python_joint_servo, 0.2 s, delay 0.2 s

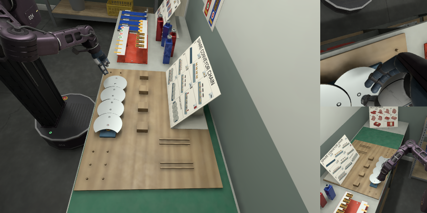R joints 88 52 -106 118 63 -69 -46, 471 -201 941, 52 -53 -67, -18 70 -69, 10, tips 13 28 105, 20 51 105, 5 51 105, -8 34 55, -18 33 50. Torso joints 705. Base. Camera 668 -872 1527, 11 61 -78, 99 -4 11
arm.servo_j([1.542, 0.905, -1.848, 2.052, 1.101, -1.212, -0.804])
arm.gripper.move(0.010)
arm.move_thumb(0.013, 0.028, 0.105)
arm.move_index(0.020, 0.051, 0.105)
arm.move_middle(0.005, 0.051, 0.105)
arm.move_ring(-0.008, 0.034, 0.055)
arm.move_little(-0.018, 0.033, 0.050)
torso.move(0.705)
base.move(0.000, 0.000, 0.000)

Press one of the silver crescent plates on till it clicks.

arm.servo_j([1.504, 0.906, -1.780, 1.966, 1.169, -1.182, -0.607])
arm.gripper.move(0.011)
arm.move_thumb(0.013, 0.027, 0.105)
arm.move_index(0.020, 0.051, 0.106)
arm.move_ring(-0.008, 0.034, 0.056)
arm.move_little(-0.018, 0.033, 0.051)
